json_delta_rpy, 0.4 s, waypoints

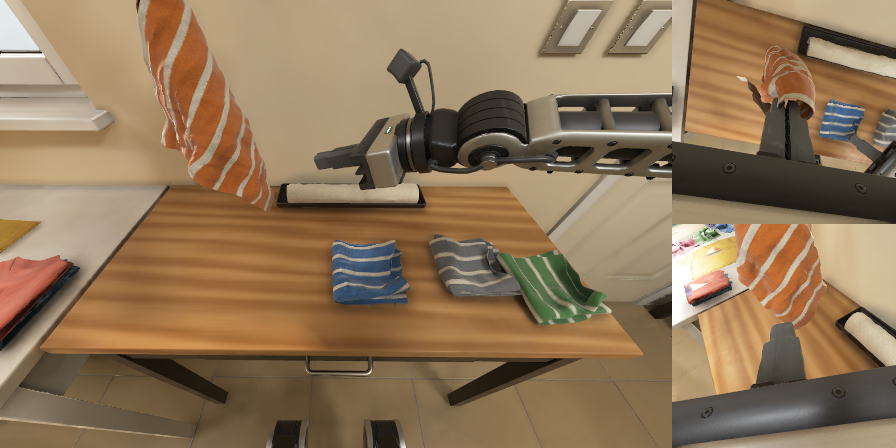R 440 18 1069, 37 85 -38, 92 -40 1, 0. L 521 227 1282, 29 0 -96, 0 -100 0, 2. Base. Head 0 46. Camera 121 0 1259, 70 0 -72, 0 -100 0

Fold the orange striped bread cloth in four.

{"right": {"position": {"x": -3.7, "y": -0.6, "z": 0.0}, "rotation": {"roll": 0.4, "pitch": -0.5, "yaw": -4.5}}, "left": {"position": {"x": 9.1, "y": -14.6, "z": 1.2}, "rotation": {"roll": -4.5, "pitch": 0.6, "yaw": 14.7}}}
